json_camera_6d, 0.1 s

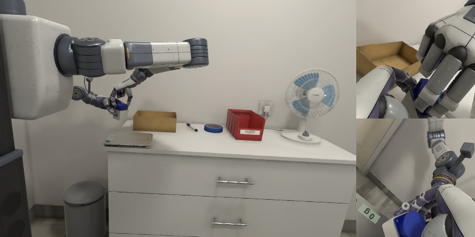R -277 -64 1043, -15 94 32, -98 -11 -16, 35, tips 15 21 124, 24 71 125, 6 72 125, -10 43 56, -22 42 51. L -286 -31 1062, 70 65 -29, -54 23 -81, 51, tips 15 -13 124, 23 -80 126, 6 -78 126, -10 -43 56, -22 -41 51. Camera 371, 6 -97 -24
{"right": {"position": [-0.277, -0.064, 1.043], "rotation": [0.117, 0.334, -0.935, -0.981, -0.108, -0.162], "gripper": 0.035, "thumb": [0.015, 0.021, 0.124], "index": [0.024, 0.071, 0.125], "middle": [0.006, 0.072, 0.125], "ring": [-0.010, 0.043, 0.056], "little": [-0.022, 0.042, 0.051]}, "left": {"position": [-0.286, -0.031, 1.062], "rotation": [0.459, -0.724, -0.515, -0.544, 0.229, -0.807], "gripper": 0.051, "thumb": [0.015, -0.013, 0.124], "index": [0.023, -0.080, 0.126], "middle": [0.006, -0.078, 0.126], "ring": [-0.010, -0.043, 0.056], "little": [-0.022, -0.041, 0.051]}}

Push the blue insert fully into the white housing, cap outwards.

{"right": {"position": [-0.277, -0.060, 1.044], "rotation": [0.117, 0.335, -0.935, -0.981, -0.108, -0.162], "gripper": 0.021, "thumb": [0.016, 0.032, 0.122], "index": [0.024, 0.066, 0.124], "middle": [0.006, 0.066, 0.124], "ring": [-0.010, 0.042, 0.056], "little": [-0.021, 0.041, 0.051]}, "left": {"position": [-0.286, -0.032, 1.062], "rotation": [0.460, -0.724, -0.514, -0.543, 0.229, -0.808], "gripper": 0.036, "thumb": [0.016, -0.030, 0.122], "index": [0.023, -0.069, 0.124], "middle": [0.006, -0.071, 0.124], "ring": [-0.010, -0.043, 0.056], "little": [-0.021, -0.042, 0.052]}}
